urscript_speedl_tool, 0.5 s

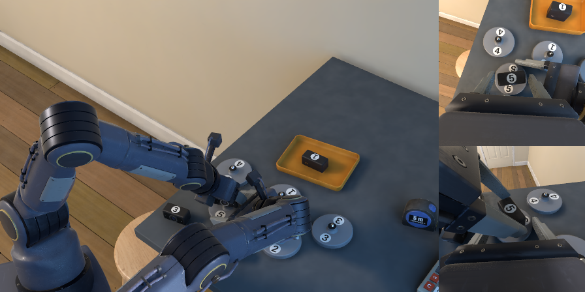R -111 1276 1081, -62 52 59, 69 0 72, 89. L -119 1233 1087, 25 87 43, 87 0 -50, 74. Camera 2162, -8 70 71, 99 11 0

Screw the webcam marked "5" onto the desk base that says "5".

speedl(in_tool([0.000, 0.000, -0.001, 0.00, 0.00, 0.00]), a=5) # right
rq_move(87) # right
speedl(in_tool([-0.002, 0.001, 0.001, 0.16, 0.00, -0.28]), a=5) # left
rq_move(146) # left
